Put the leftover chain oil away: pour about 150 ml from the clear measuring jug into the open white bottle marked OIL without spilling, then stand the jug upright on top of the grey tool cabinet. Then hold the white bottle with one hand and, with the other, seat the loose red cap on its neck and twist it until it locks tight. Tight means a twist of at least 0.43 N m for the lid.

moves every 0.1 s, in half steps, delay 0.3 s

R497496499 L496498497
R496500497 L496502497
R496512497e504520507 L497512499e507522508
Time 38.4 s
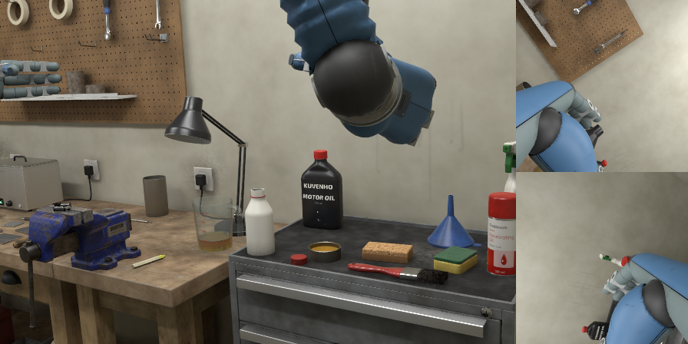C510 R537509480470496595587538530154t526483696i537667699m507668700r478668694e480410411 L362497614598501482482496402153t526517696i537333699m507332700r478331694e282408544

R496528497e504536507 L497526499e507538508
R499546498e506554506 L497544499e507554508
R499556498e510564506 L497558499e505566513
R499558498e510566506 L499560498e505566513
R496554497e507562508 L498554497e504564511
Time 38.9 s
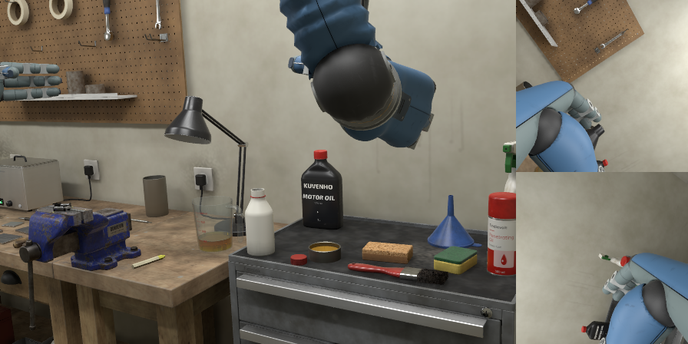C510 R537512480470496595587538530154t526483696i537667699m507668700r478668694e480414411 L362501614598501482482496402153t526517696i537333699m507332700r478331694e282413544

R497548499e504558507 L496548497e506558506
R496546497e501556506 L496546497e506556506
R496548497e504556507 L495550498e507560508
R496548497e502556508 L497548499e507558508
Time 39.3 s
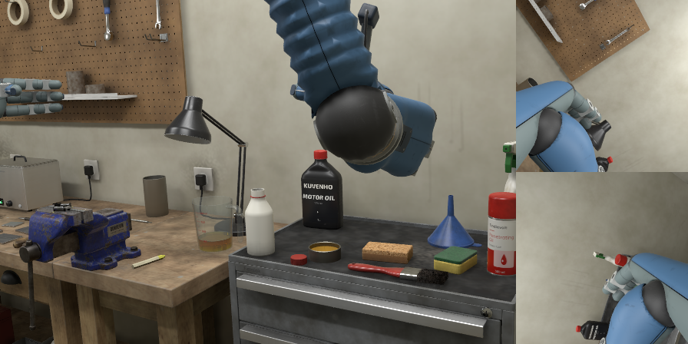C510 R537523480470495595587538530154t526483696i537667699m507668700r478668694e481424411 L362511614598501482482496402153t526517696i537333699m507332700r478331694e282423545

R497548499e502556508 L497550499e507558508
R497546499e501554506 L497546499e506556506
R497544499e501554506 L496546497e507556505
R497540499e498552505 L496542497e505552502
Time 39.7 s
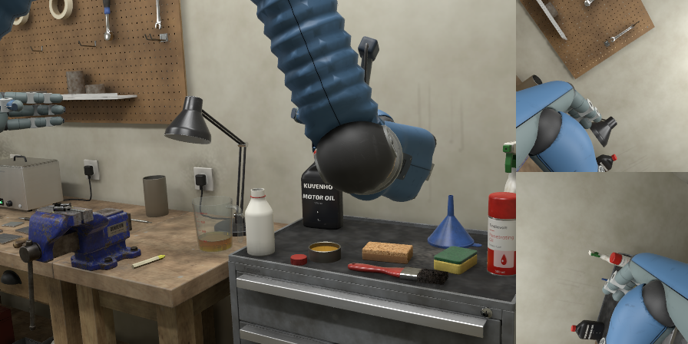C510 R537531480470496595587538530154t526483696i537667699m507668700r478668694e481433411 L362520614598501482482496402153t526517696i537333699m507332700r478331694e282432545

R497532499e492544507 L498532497e507546496
Re495530507 L499518498
hold
hold
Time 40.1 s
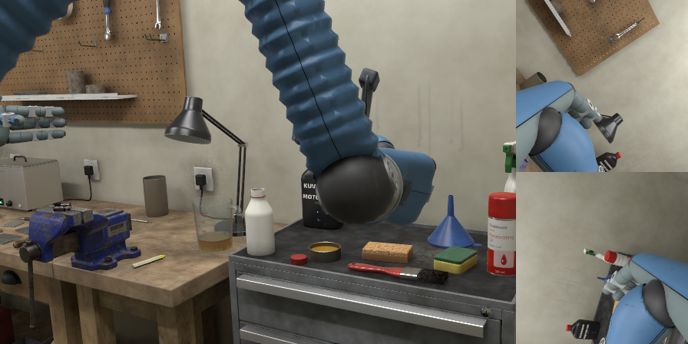C510 R537539480470495595587538530154t526483696i537667699m507668700r478668694e481439411 L362527614598501482482496402153t526517696i537333699m507332700r478331694e282438545

hold
hold
hold
L504502503501498502500
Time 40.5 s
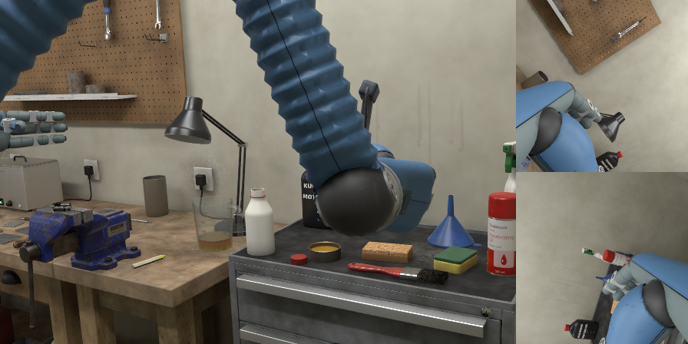C510 R537541480470496595587538530154t526483696i537667699m507668700r478668694e480442411 L362530614598501482482496402153t526517696i537333699m507332700r478331694e282441544

L512508509500498504500
L528518521501496511500
L542530534500492516500
L560542546501488522500
L574552555501486527500
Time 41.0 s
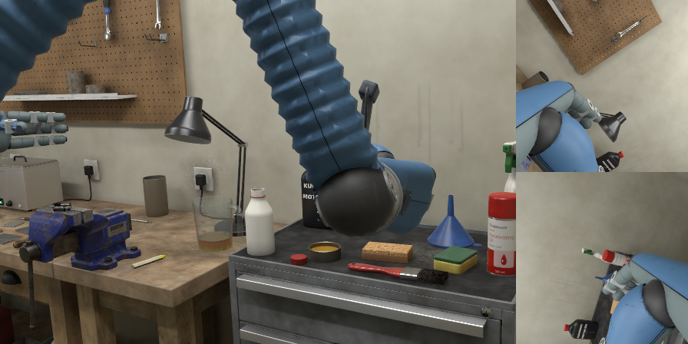C510 R537541480470496595587538530154t526483696i537667699m507668700r478668694e480442411 L363530615598502483483497402153t526517696i537333699m507332700r478331694e283441544

R498498497 L581556562502484529500e612518499
L583556561501484530500e619522495
L584558563501482531500e623526491
L586558564501482531500e626530487
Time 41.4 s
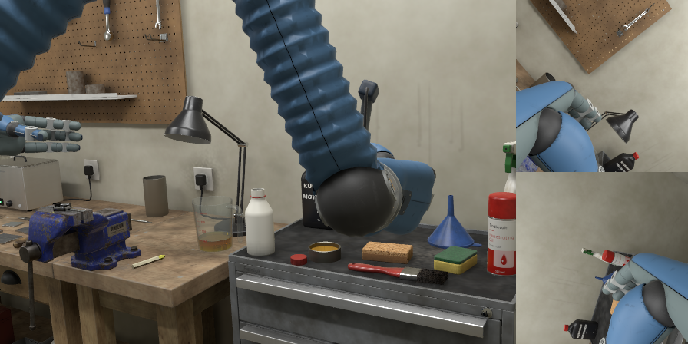C510 R537541480470496595587538530154t526483696i537667699m507668700r478668694e480442411 L374539624598515488489495401153t526517696i537333698m507332700r478331694e298443544

L589562565502480533500
L592562565502480533500
R496496500 L593564563502480533500
L593566560502480533500e630560475
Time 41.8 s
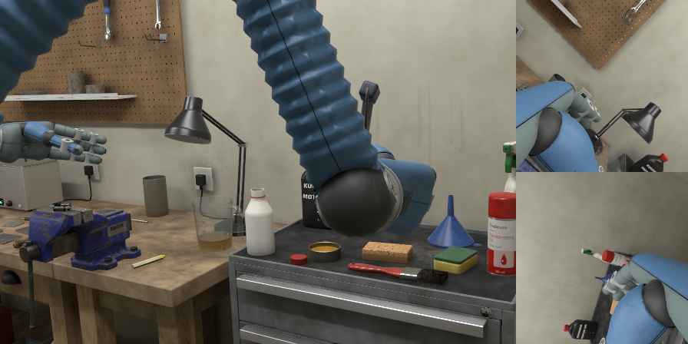C510 R537541480470496595587538530154t526483696i537667699m507668700r478668694e480442411 L387549634595530495496494400153t526517696i537333698m507332700r478331694e312446543

L594566557504480532500e631570472
L594566553506480531500e628578474
L593564547504482528500e615584479
L590564541504484523500e602590486
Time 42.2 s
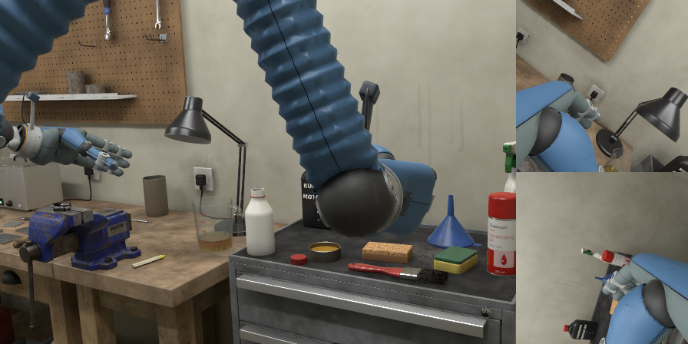C510 R537541480470496595587538529154t526483696i537667699m507668700r478668694e479442411 L405563648587549504507495400153t526517696i537333698m507332700r478331694e336455540

L589566540503488517500e590602493
L587568536505490513500e581610501
L579564531e567610506
L568554524505494504500
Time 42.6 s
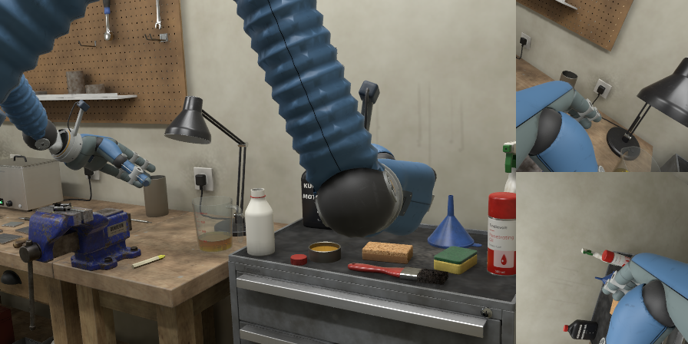C510 R537541480470496595587538529154t526483696i537667699m507668700r478668694e479442411 L419574656579561510514497401153t526517696i537333698m507332700r478331694e347464538

L546538516
L528524509
L512510505
hold
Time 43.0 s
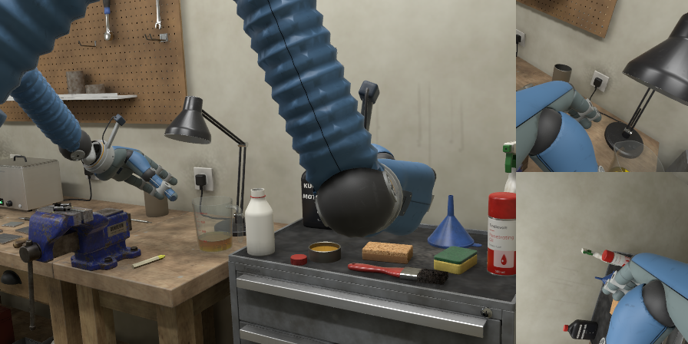C510 R537541480470496595587538529154t526483696i537667699m507668700r478668694e479442411 L435587662574566512517499402153t526517696i537333698m507332700r478331694e357481540

hold
R497496499
hold
hold
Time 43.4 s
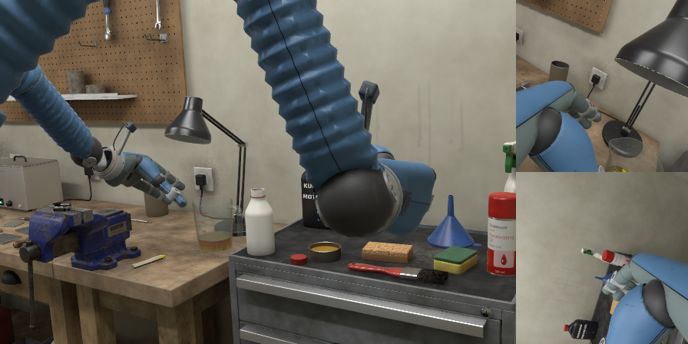C510 R537541480470496595587538530154t526483696i537667699m507668700r478668694e479442410 L438590663574566514519500402153t526517696i537333698m507332700r478331694e360484539

hold
L496496497
L494494497
hold
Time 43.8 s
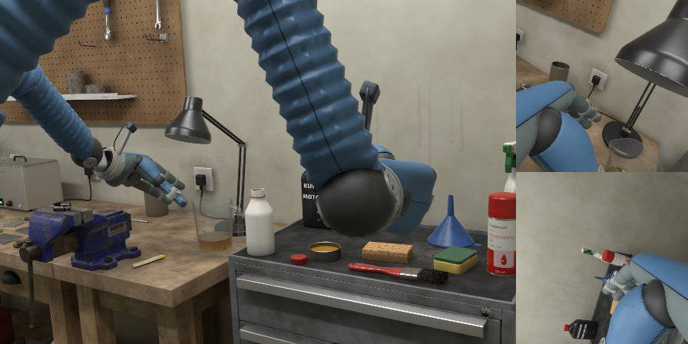C510 R537541480470496595587538530154t526483696i537667699m507668700r478668694e479442410 L438590663574566514519500402153t526517696i537333698m507332700r478331694e360484539

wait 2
L496504500
L495514503
L496530505
L500544509
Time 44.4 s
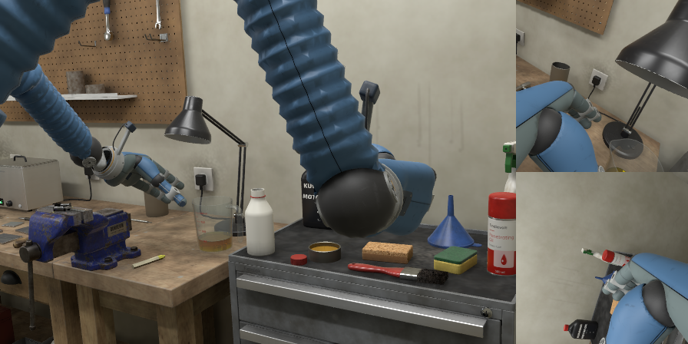C510 R537541480470496595587538530154t526483696i537667699m507668700r478668694e479442410 L438589663574566515519500402153t526517696i537333698m507332700r478331694e360484539

L516550512499498498500
L533552514
L554544511
L566536507t500496501i500504501m500504500r500504500
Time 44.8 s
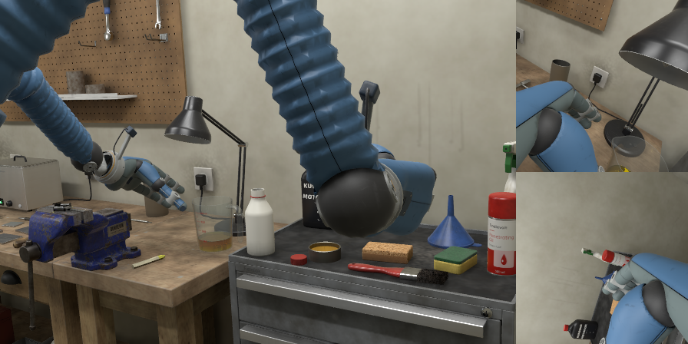C510 R537541480470496595587538530154t526483696i537667699m507668700r478668694e479442411 L438595665574566514519500402153t526517696i537333698m507332700r478331694e360490542

L568524503t500489502i500511501m500512500r500512500
L563516501i500507501m500512500r500512500
L551512501t500494500i500504500m500505500r500505500
L543508499t500499500r500503500
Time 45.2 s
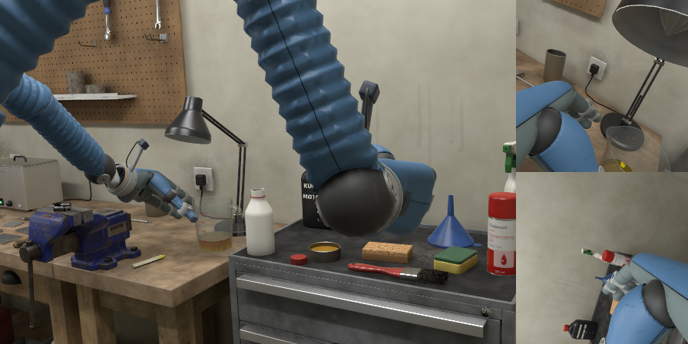C510 R537541480470496595587538530154t526483696i537667699m507668700r478668694e479442411 L446603667574566513519499402153t527516697i537334699m507333700r478333694e361499544

L534508499t500493501i500505501m500502500
L529504498t500498500i500502500
L521502497t500492501i500504501
L514498497t500481501i500510501m500506500
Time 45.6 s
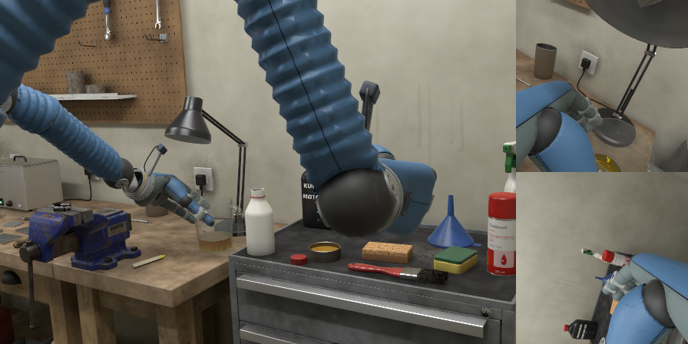C510 R537541480470496595587538530154t526483696i537667699m507668700r478668694e479442410 L457607667574566514519499402137t527506698i537344700m507343700r478344694e363509545

Lt500499500i500499500m500501500
Lt499510498i500496498m500499500
Lt499515498
L497498495t500500499i500501499m500505500r500504500
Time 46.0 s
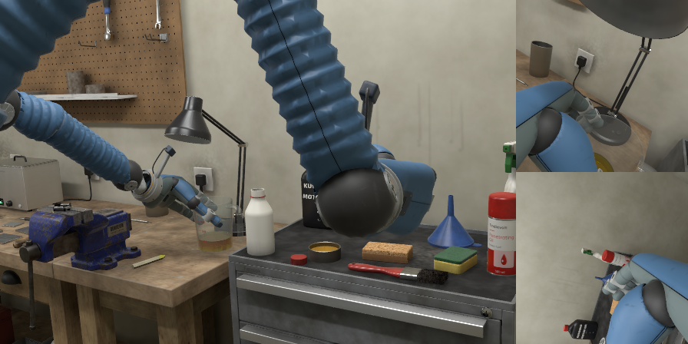C510 R537541480470496595587538530154t526483696i537667699m507668700r478668694e479442410 L461608668574566514520499402120t527495699i537350701m507347699r478345694e363512544

Li500506500m500505500r500505500
Li500507500m500505500r500505500
Lt500495500i500507500m500505500r500505500
Lt500495500i500507500m500505500r500505500
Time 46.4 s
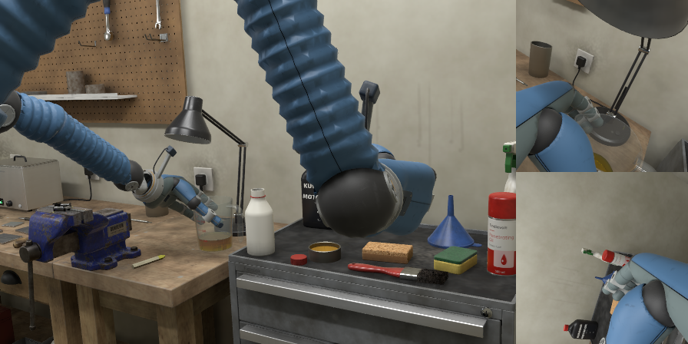C510 R537541480470496595587538530154t526483696i537667699m507668700r478668694e479442410 L461607668574565515520500402126t526501698i537348699m507350699r478348694e364513544

Lt500495500i500507500m500505500r500505500
Lt500495500i500502500m500505500r500505500
Lt500495500m500505500r500505500
Lt500495501i500505501m500501500r500508500
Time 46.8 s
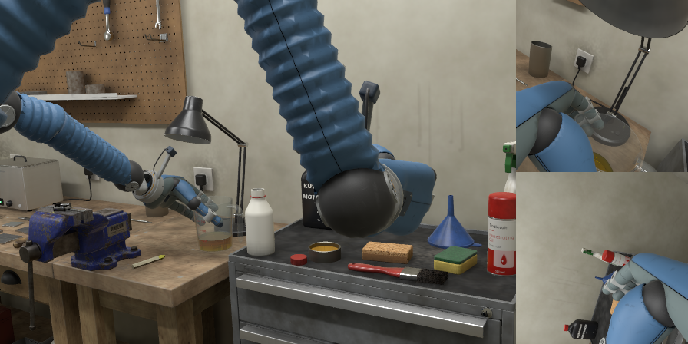C510 R537541480470496595587538530154t526483696i537667699m507668700r478668694e479442410 L461608668574565515520500402112t527495698i537357699m507356700r478354694e364513544

Lt500482500i500513500m500505499
Lt501469499i500520500m500509499
Lt502464497i500522499m500510499
Lt502464497i500523499m500511499r500505500
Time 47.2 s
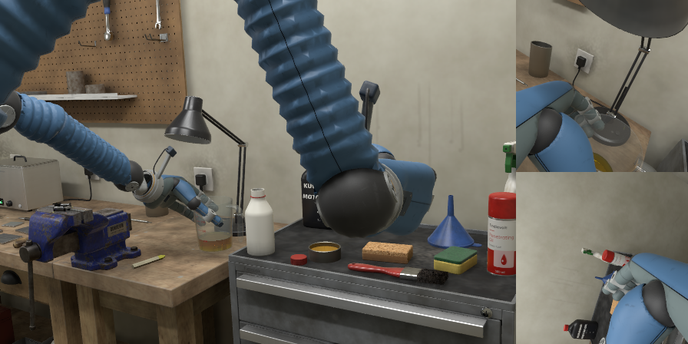C510 R537541480470496595587538530154t526483696i537667699m507668700r478668694e479442410 L461608668574565515520500402108t527493698i537359699m507358700r478361694e364513544

hold
Lm500512499r500505500
Lr500505500
hold
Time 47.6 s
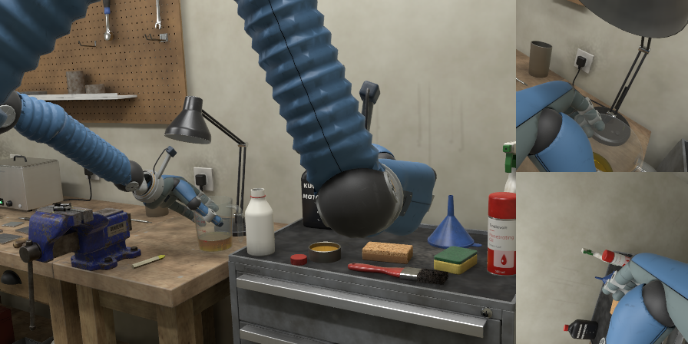C510 R537541480470496595587538530154t526483696i537667699m507668700r478668694e479442410 L461608668574565515520500402105t527490698i537360700m507359699r478364694e364513544

hold
hold
hold
L498496492
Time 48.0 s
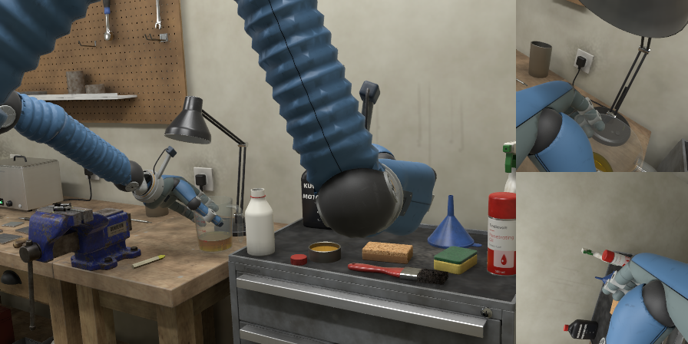C510 R537541480470496595587538530154t526483696i537667699m507668700r478668694e479442410 L461608668574565515520500402105t527490698i537360700m507359699r478365694e364513544

hold
hold
L498496492
hold
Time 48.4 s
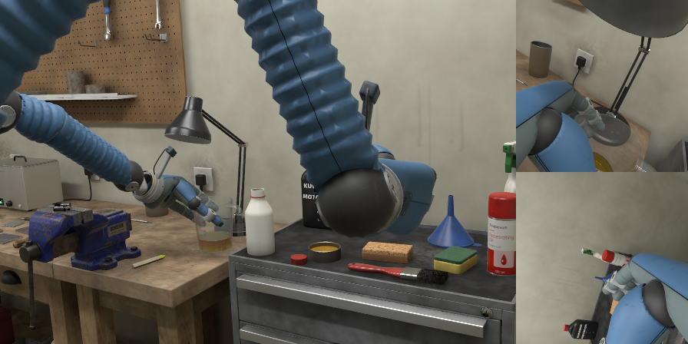C510 R537541480470496595587538530154t526483696i537667699m507668700r478668694e479442410 L461608668574565515520500402105t527490698i537360700m507359699r478365694e364513544

hold
R489500509499498498500 L496492493
R479504521497496495500 L495488491500500500500
R463512544494492490500 L493480483500498500500
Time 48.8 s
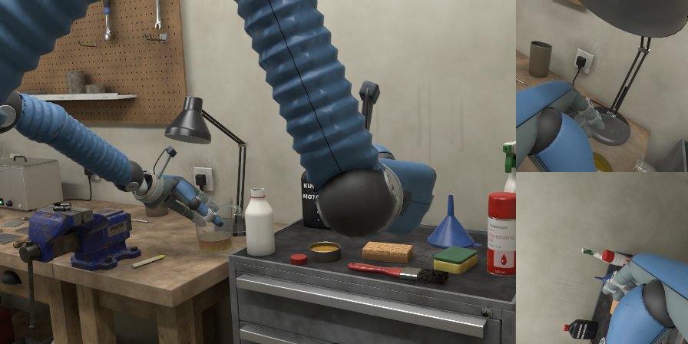C510 R537541480470496595587538530154t526483696i537667699m507668700r478668694e479442410 L461608667574565515520500402105t527490698i537360700m507359699r478365694e364513543

R449520565492488486500 L490474474
R438526581490484483500 L483472457498494501500
R433530586489484481500e485522580 L478472448499492503500
R438526578490484483500e483520576 L478476444499490503500
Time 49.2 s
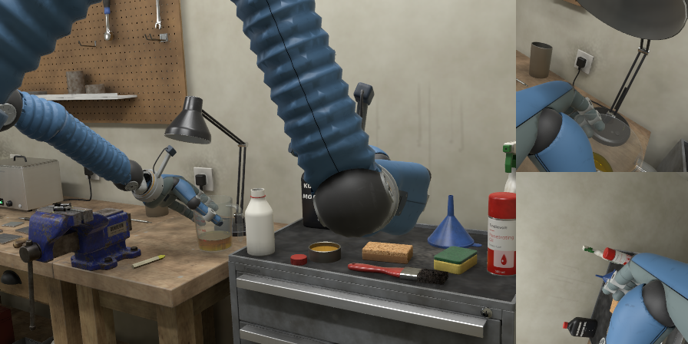C510 R534543485467499594588536532154t526483696i537667698m507668700r478668694e478442415 L461606666574565515520500402105t527490698i537360700m507359699r478365694e366509541

R445522565491488484500e484520569 L480482447499492503500
R453518556493490488500e484518557 L481490453498492501500e517484470
R455516555493490488500 L480492456497494502500e501474490
R454516558493490488500 L476496454497494502500e493466499
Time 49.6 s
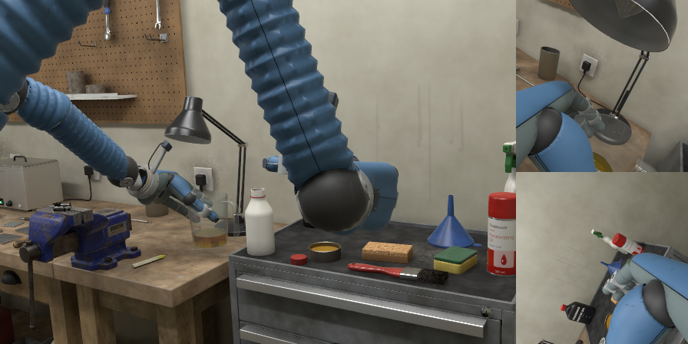C510 R523549499458508590588528538154t526483696i537667698m507668700r478668694e475444426 L458602659573566519525501403104t527490698i537360700m507359699r478365694e375502528

R452518561492488486500 L477496451497494502500e487460505
R449520561492488486500 L478496448497494502500e485460506
R443522571491486484500 L474498437497492502500e485456502
R433528586489484481500 L468500422497490502500e483450498
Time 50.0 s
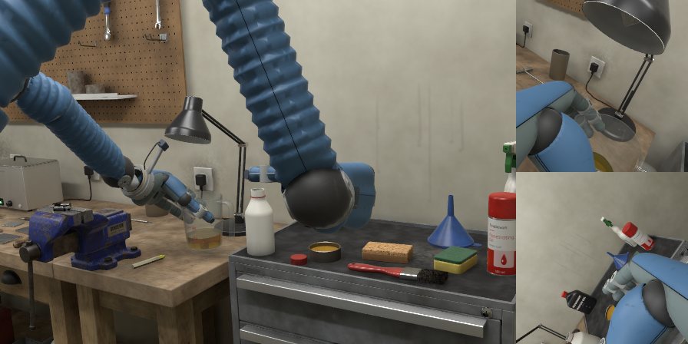C510 R516553507454514588587524542154t526483696i537667698m507668700r478668694e472445432 L454601653572566522529500404104t527490698i537360700m507359699r478365694e377496524

R423532596488484479500 L462500411497490502500e484448493
R421532600487484477500 L460502412497490502500e484452493
R421532600487484477500 L464502419495492503500e486462496
R422534601487482477500 L468504426495494503500t500465497i499523499e487470501
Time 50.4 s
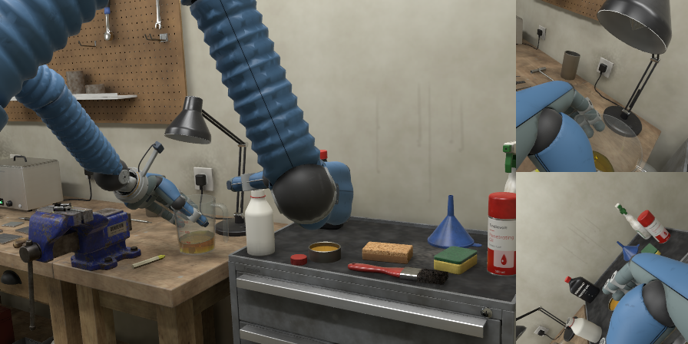C510 R505559521447524581585517550154t526483696i537667698m507668700r478668694e463448445 L449601641569566528536501407104t527490698i537360700m507359699r478365694e375483519

R419536605487482477500 L475508439e484480512
R418534608487482477500 L477510451496500500500e480488525
R416536607486482476500 L482512464497500499500e477498536
R414534608488482475500e442526551 L486512476e479506540
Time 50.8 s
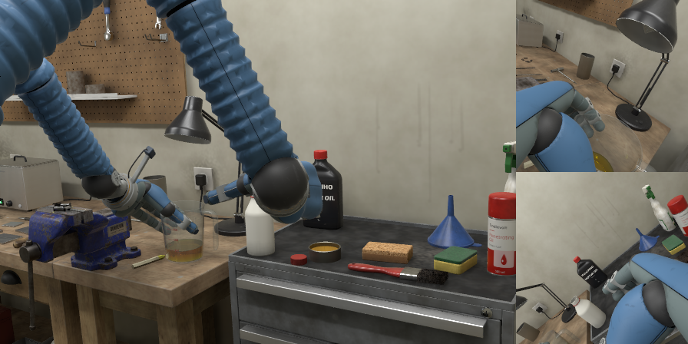C510 R494565536443535574581511557154t526483696i537667698m507668700r478668694e455450455 L443602629567567532542501409105t527490698i537360700m507359699r478365694e374477517

R416534604488484475500e466520533 L491512484e480510539
R422532599490486478500e489516518 L496508493e483514539
R427528591491488480500e486520524 Le486514533
R432526587493490483500e496524521
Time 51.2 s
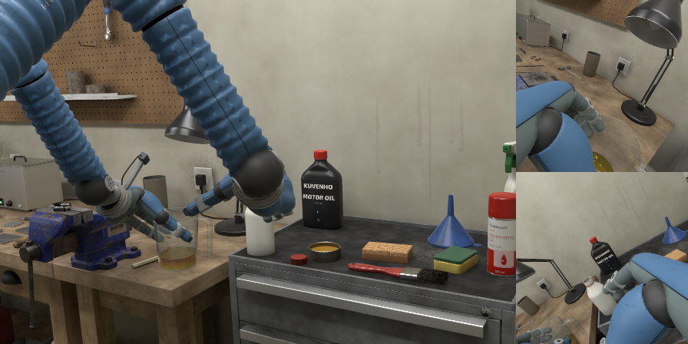C510 R478574557440550562574505568154t526483696i537667698m507668700r478668694e441454467 L440605622566568533544501410105t526490698i536360700m507359699r478365694e370474520

R443520571495494487500e497524520 L496496497
R459514550
R478506526500500496500
hold
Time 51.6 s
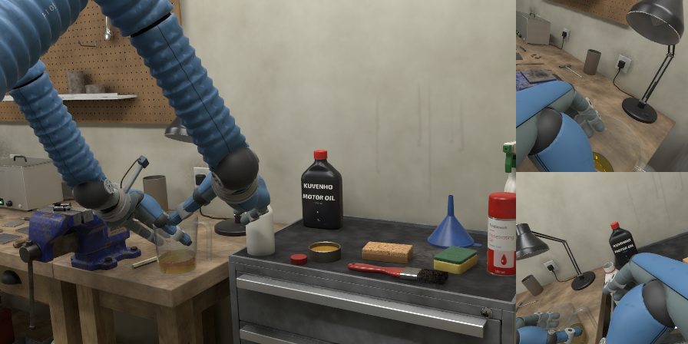C510 R465580573440559554567501574154t526483696i537667698m507668700r478668694e439456469 L440606621566568532543501410105t526490698i536360700m507359699r478365694e368474523

hold
hold
hold
hold
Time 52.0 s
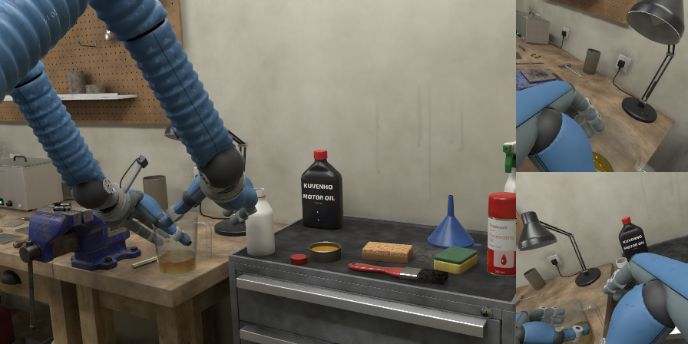C510 R461582578441561553567500575154t526483696i537667698m507668700r478668694e438457470 L440606621566568531543500410105t526490698i536360700m507359699r478365694e368474523

hold
R496496497
R495494496 L498496501
hold
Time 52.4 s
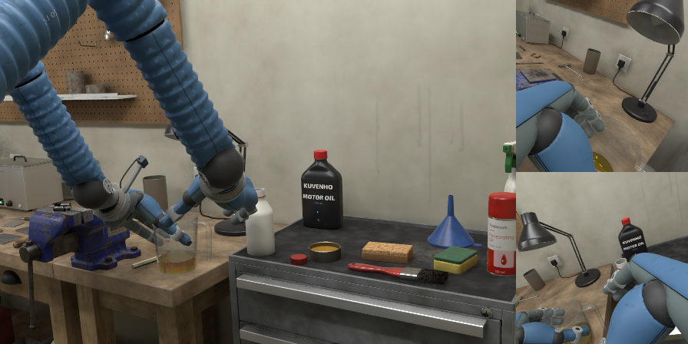C510 R462582578441561553567500574154t526483696i537667698m507668700r478668694e438457470 L440606621566568531543500410105t526490698i536360700m507359699r478365694e368474523

hold
Lt502464497i500522499m501511499
hold
hold
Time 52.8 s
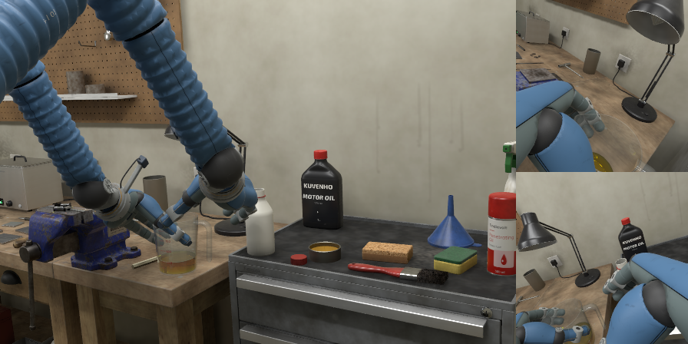C510 R461582578441561553567500574154t526483696i537667698m507668700r478668694e438457470 L440606621566568531543500410105t526490698i536360700m507359699r478365694e368474523

hold
L496500497e498518517
L496504497e491520525
L496508497e488522532
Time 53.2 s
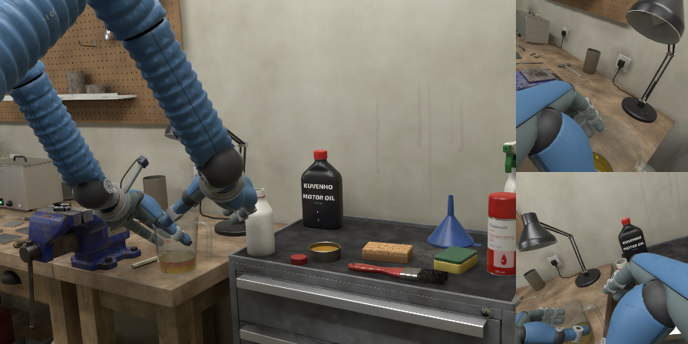C510 R461582578441561553567500574154t526483696i537667698m507668700r478668694e438457470 L440606621566568531543500410105t526490698i537360700m507359699r478365694e368474523

L497508499e487524535
L497510499e487524535
L497494499e507514501
hold
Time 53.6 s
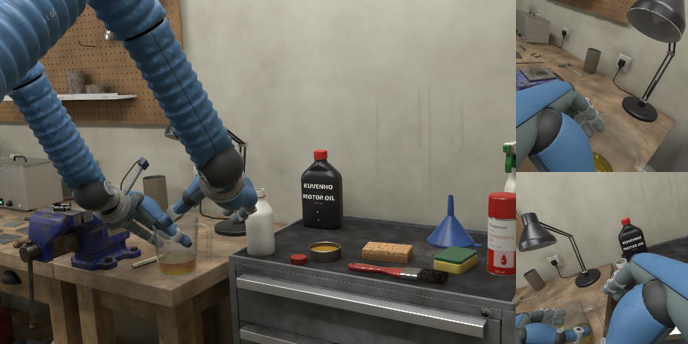C510 R461582578441561553567500574154t526483696i537667698m507668700r478668694e438457470 L440607621566568532543500410104t526490698i537360699m507359699r478365694e366475526

hold
hold
hold
hold
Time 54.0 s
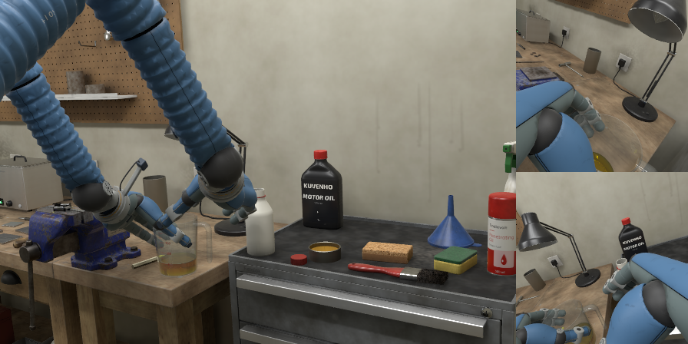C510 R461582578441561553567500574154t526483696i537667698m507668700r478668694e438457470 L440607622567568531543500410104t527490698i537360699m507359699r478365694e366475527

L497496499t500480500i500512500m500506500r500503500
Lt500498500i500501500m500501500r500501500
Lt500501500i500499500m500499500r500499500
Lt500502500i500497500m500497500r500497500
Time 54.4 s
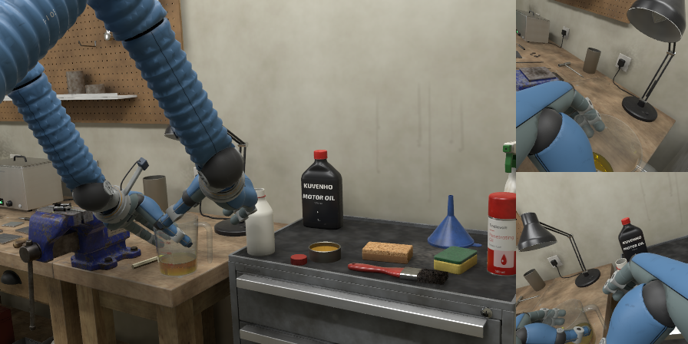C510 R461582578441561553567500574154t526483696i537667698m507668700r478668694e438457470 L440607621566568531543500410104t527490698i537360699m507359699r478365694e366475526

Lt500502500i500496500m500496500r500496500
Lt501506500i500493500m500493500r500490500
Lt500514500i500487500m500486500r500482500
Lt500517500i500483500m500483500r500482499
